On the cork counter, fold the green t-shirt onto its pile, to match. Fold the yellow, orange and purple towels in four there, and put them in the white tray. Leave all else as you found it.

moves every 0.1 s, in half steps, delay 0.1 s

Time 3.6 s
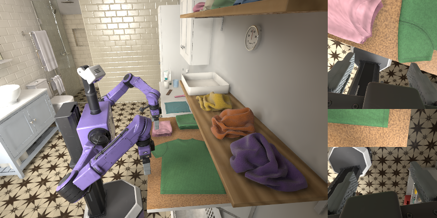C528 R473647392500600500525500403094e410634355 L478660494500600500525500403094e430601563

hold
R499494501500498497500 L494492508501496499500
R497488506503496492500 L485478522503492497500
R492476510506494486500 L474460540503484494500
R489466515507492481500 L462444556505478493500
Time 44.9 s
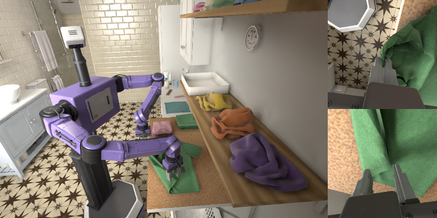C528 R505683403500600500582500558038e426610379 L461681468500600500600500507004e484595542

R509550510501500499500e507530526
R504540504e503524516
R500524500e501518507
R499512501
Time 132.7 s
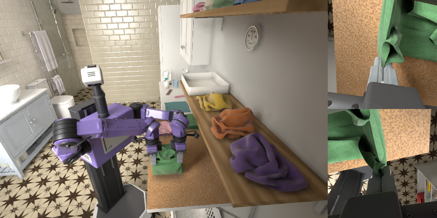C528 R480662412501600490506490401006e410585378 L514662415501600490493510599005e516643498

R495484569492500500500 L495484572492502500500e511498584
R496488571492500500500 L496490573492502500500e507504585
R495494572492500500500 L496492573492500500500e503504587
R496496568492500500500 L496498568493500501500e499506582
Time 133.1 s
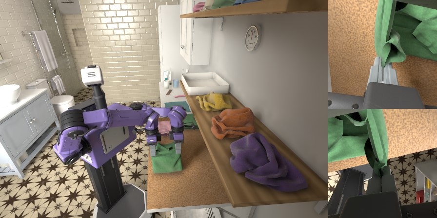C528 R479659424501599485506485401006e413582388 L513659428501599485494515599005e517643512

R497500548 L497500548496500501500
R499500523497500500500
hold
L499500496500500500500
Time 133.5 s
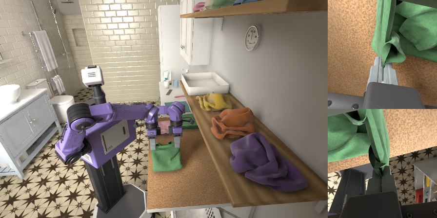C528 R479659432501598481506481402006e414582393 L512659436501598482494518598005e517644519

hold
hold
hold
R499500499 L500500497 B500500502
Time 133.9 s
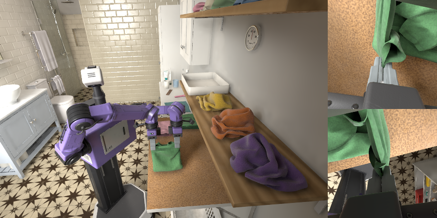C528 R479659432501598481506481402006e414582393 L512659435501598482494518598005e517644519

R499500496 B500500503
R499500496500502500500 L499500496 B500500505
R499500496 L497500494499502501500 B500500507
R496500496 L498500491 B500500510
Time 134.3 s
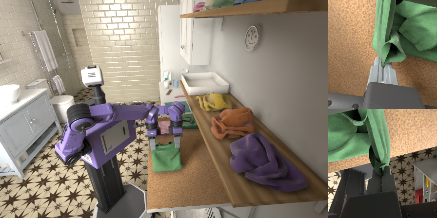C528 R479659432501598482507481402006e415581393 L513659436501598482493518598005e516644520

R496500493500502500500 L496500490499504501500 B500500511
R495500491500504500500 L495500486499504499500 B500500513
R494500487500506500500 L494500481499504499500 B500500514
R492500485500506500500 L494500478499504499500 B500500516
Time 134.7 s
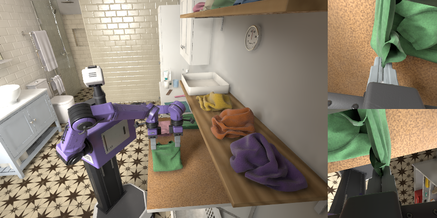C528 R479659433501598482508482402006e416581393 L513659438501598482492518598005e515644522

R491498481500506500500 L494498476500506500500 B500500517
R490498480500506500500 L492498473500508500500 B500500518
R490500477500508500500e491494484 L490500468500508500500 B500500519
R490502477500508500500e492494483 L489500467500508500500 B500500521
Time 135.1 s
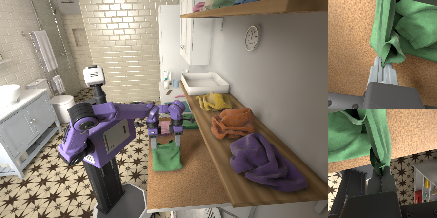C528 R480659434501598482509482402006e417580393 L513659439501598482491518598005e513643524

R489500475500508500500e490494482 L489500464497508500500 B501500522
R487500474499508501500e487496485 L489500464497508500500 B501500523
R487500471499510501500e484496485 L489500461499510501500 B500500524
R487500471499510501500e482496483 L488500460500510500500 B500500525
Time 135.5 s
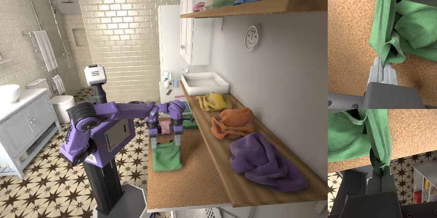C528 R480659435501598482510482402006e421579390 L514659440502598482490518598005e510642526

R485498471499510499500e481494482 L487500458500510500500 B500500525
R485498468499510499500 L485500454499510499500 B500500525
R486500467500512500500 L487498453499510499500 B500500525
R486500467500512500500 L487498453499512499500 B500500525
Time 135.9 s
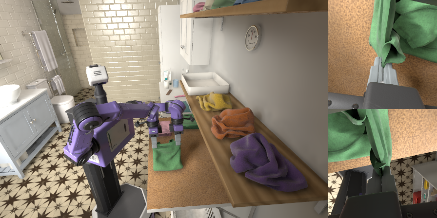C528 R480659436502598481511481402006e423579389 L514659441502598482489518598005e507641526

R485500468500512500500 L487500453500512500500 B500500526
R483500467500512500500 L487500453499512501500 B500500526
R483500467499512501500 L487500453499512501500 B501500526
R485500465499512501500 L487500453499512499500 B501500525
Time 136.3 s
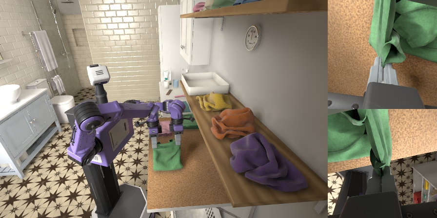C528 R480659436502598482511481402006e426577387 L514659441501598482489518598005e502640527

R486500467499512501500 L487500453499510499500 B500500525
R486500467500512500500e482500474 L485500454499510499500 B500500524
R485498468500510500500 L485498454500510500500 B500500523
R485498468500510500500 L487500455500512500500 B500500522
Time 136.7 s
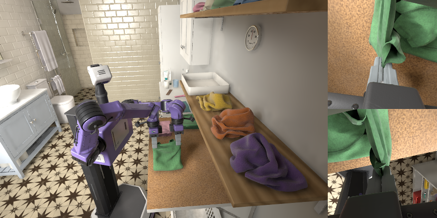C528 R481659436502598481511481402006e428577387 L514659441502598482489518598005e499639527

R486500467500510500500 L488500454500512500500 B500500521
R486500470500510500500 L488500457497510500500 B500500520
R486500472500510500500 L488498460497508500500 B500500518
R487500474500510500500 L489500464499508499500 B500500517
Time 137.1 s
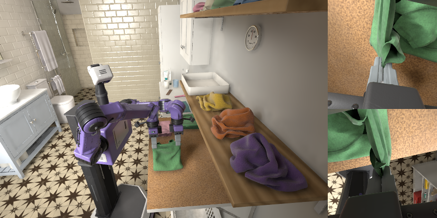C528 R480659435502598482510482402006e429577384 L514659440502598482490518598005e495638525

R489500475499510501500 L490500466500508500500 B500500516
R490500477499508501500 L490500466500508500500 B500500515
R490500480499506501500 L492500470499508501500 B500500513
R490500480500506500500 L492498473499508499500e497504476 B501500511
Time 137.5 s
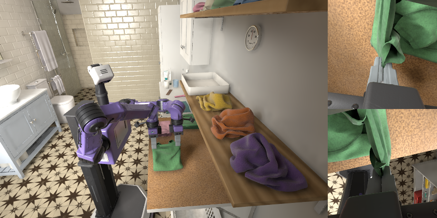C528 R480659435501598481509481402006e430577383 L513659439501598482490518598005e492637524

R491498481500506500500e488504481 L491500475499506499500 B500500509
R492498483500506500500 L493500477500506500500 B500500507
R494500487 L495500480 B500500505
R495500488500504500500 L494500484500504500500 B500500504
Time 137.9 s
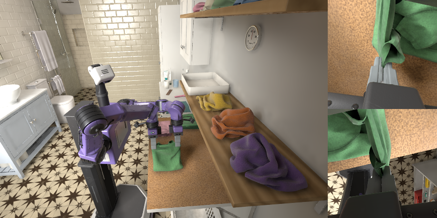C528 R479659433501598481508481402006e430577381 L513659437501598482492518598005e491637522

R498500491500504500500 L498500489
R497500494 L498498491
R496500496 L496498493500502500500
L497498494
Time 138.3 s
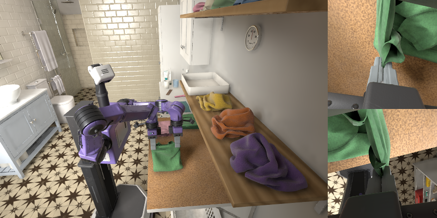C528 R479659432501598481507481402006e430577380 L513659436501598482493518598005e490636521

hold
R499500499
L500500500
hold
hold
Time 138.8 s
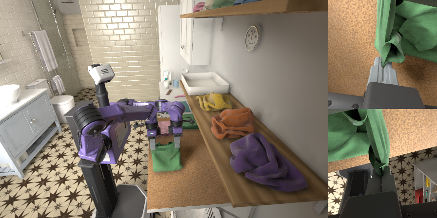C528 R479659432501598481507481402006e429577379 L512659435501598482494518598005e490636520

hold
Re507506493
Re526522472
Re544542453
Re557558444
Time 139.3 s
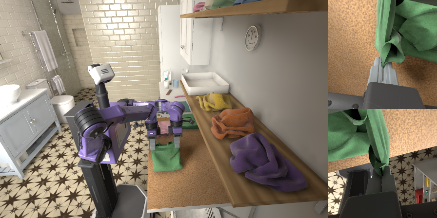C528 R478659432501598481507481402006e431578378 L512659435501598482494518598005e490636520

Re558564448
Re558566453
Re555568459
Re553570466
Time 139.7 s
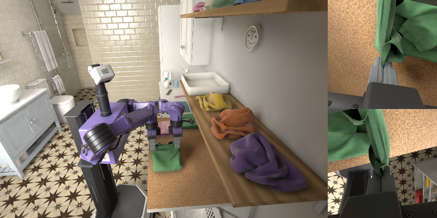C528 R479659432501598482507482402006e441589368 L512659435501598482494518598005e490636520

R499502501e550568474 L500500503
R500506518497500500500e548542505 L499506520496500498500
R502514544492500500500e549510539 L499512544490500498500
R502520565489500499500e549486572 L501520564487500498500
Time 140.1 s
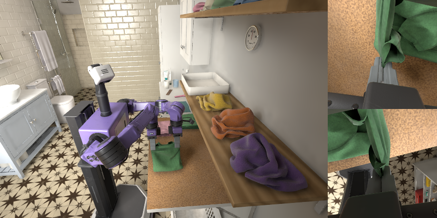C528 R479660433501598481507481402006e450600364 L512659437502598481494519598005e491636521

R503522575487500498500e547480582 L502522574487500501500
R503526572490500498500e541484581 L500526572489500502500
R502528565490500498500e538490581 L499528565490500501500
R501530561492500500500e534496580 L498530561490500501500
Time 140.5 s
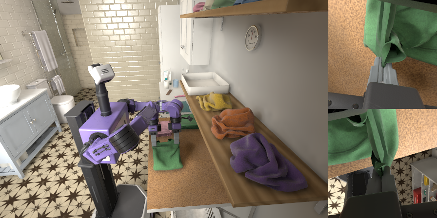C528 R479664447501596473506472404006e460597381 L512664451502596472494528596005e490647539

R501530561490500498500e531498580 L500530562490500501500
R503532560490500498500e527502578 L501532561490500501500
R503534557490500498500e524506578 L500534557489500499500
R503536551490500498500 L500536551490500498500
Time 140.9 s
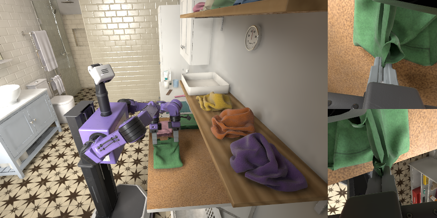C528 R479670458502594466506466406006e465597396 L512670461502594466494534594005e487655551

R502536547492500500500 L499536547490500498500
R502536544492500500500 L501536543490500501500
R501536540492500500500 L501536540490500501500
R500536535489498499500e511520560 L500538535489500499500
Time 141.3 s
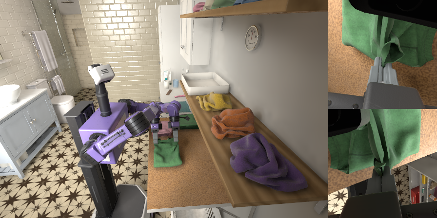C528 R480677466502592461506461408006e467599409 L512676469503592460494540592005e481662561

R500536530489498499500 L498538531489500499500
R501536526490500498500 L500538524489500499500
R502536520490500498500e512526543 L502536520489500499500
R501536513490500498500e512530535 L499536514490500498500e471514531
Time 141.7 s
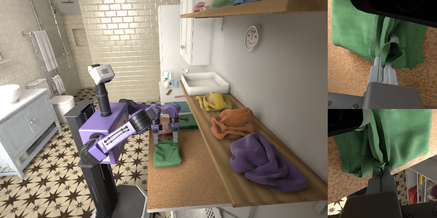C528 R480683471503589454506454411006e469603418 L512683474503589454494546589005e475668567

R500534508489500499500 L500534508490500498500e476502533
R500524506 L500524506e485498525
R500512503 L500512503494500500500e489502512
Le496500504
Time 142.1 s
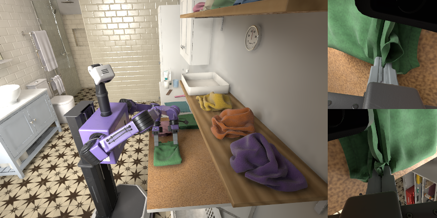C528 R480688472503587450506450414006e470607423 L512688476504587450494550587005e471668572

hold
hold
hold
hold
hold
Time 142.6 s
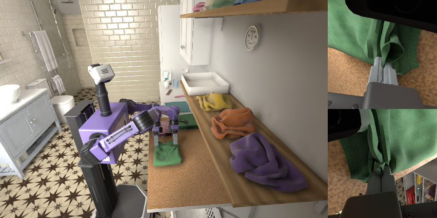C528 R480688472503587450506450414006e470607423 L512688476504587450494550586005e471668572

R500500500500500500518 L500500500500500500519
hold
R500500500500498500500 L500500500501500501500
R500498500 L500498500
R499494501 L499494501
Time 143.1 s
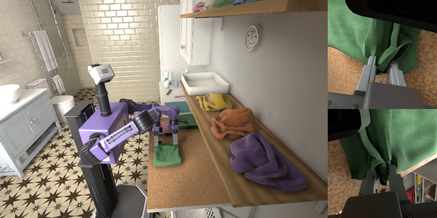C528 R480688472503587450506450414024e470607423 L512688476504587450494550586024e471668572

R498488507501500499500 L498488507
R498482513506500500500 L499482514506500500500
R498474518513500499500 L499474520514500501500
R500466518523500501500 L500468518523500501500
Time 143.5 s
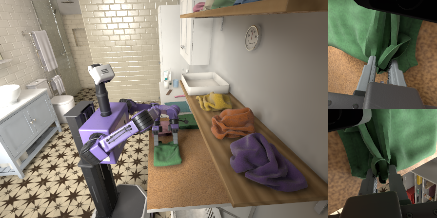C528 R480686473503587451506451413024e470606423 L512686477503587451494549587024e472667572

R501460513531500502500e507494442 L499462511530502503500
R500460506534500502500e508498428 L500460506532502503500
R499472501525500501500e507502445 L500470503525500501500
R500486500 L500484500
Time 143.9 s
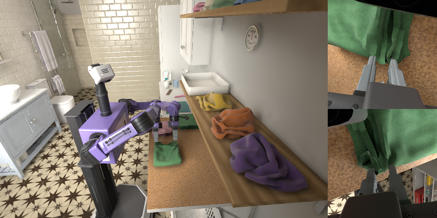C528 R480679476503595468507468405024e471604412 L512679479501595468494532594024e479656568

hold
hold
hold
hold
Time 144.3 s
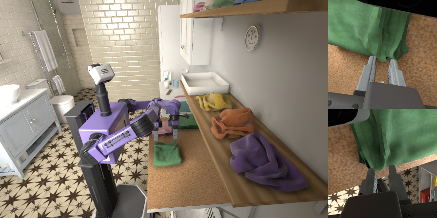C528 R480678476503596471507471405024e471605411 L512678480502596471494529595024e479655567

R499494484507500502536 L499494487508500500536
R500488470515502502500 L500488473514500501500
R503486446521502503500e500512401 L501486448523500501500
R504488427524502503500e494520379 L504488427525500501500
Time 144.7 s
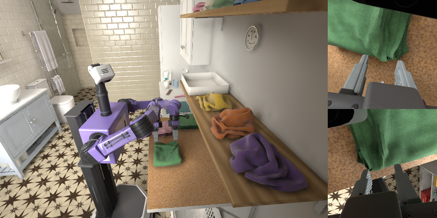C528 R480677473502597476506476403060e471605402 L512677477501597476494524597060e483651561

R505496412524500503500e484528369 L505494412525500501500
R505502407521500503500e473532368 L505500407521500500500
R502506407517500501500e464536373 L504504405518500500500
R502506404515500502500e454540377 L505506404516500499500
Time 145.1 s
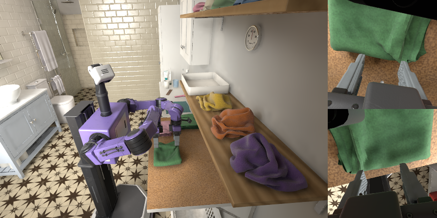C528 R481676460500599489506489401060e469609384 L513676464500599489493511599060e489645547

R502506404515500502500e445544385 L505506404517500501500
R504506405515500502500e436548390 L505508404516500499500
R504506418514500501500 L504506418514500501500
R503504435511500501500 L503504435510500499500
